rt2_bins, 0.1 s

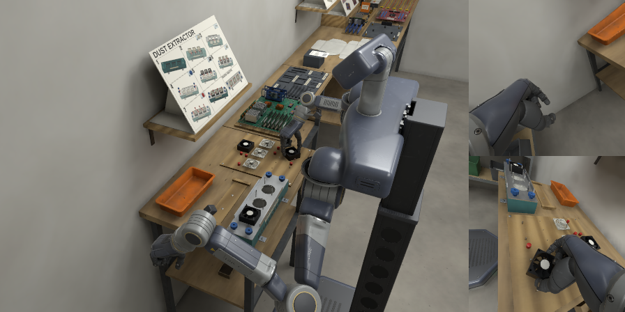R 353 -365 25, -19 15 -97, 62 79 0, 39, tips 15 10 124, 15 84 125, 6 44 74, -10 40 66, -21 40 59. L 418 464 153, -1 0 -100, -100 1 1, 11, tips 15 -29 125, 15 -65 126, 7 -44 74, -10 -40 66, -21 -39 60. Base. Camera -69 1030 1064, 36 -72 -59, -90 -45 -1

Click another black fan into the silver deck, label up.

0 128 128 128 128 128 128 196 128 135 128 128 122 128 128 128 127 128 128 126 128 128 127 128 128 128 128 128 128 228 128 128 128 128 128 128 128 128 128 128 128 128 128 128 128 128 128 128
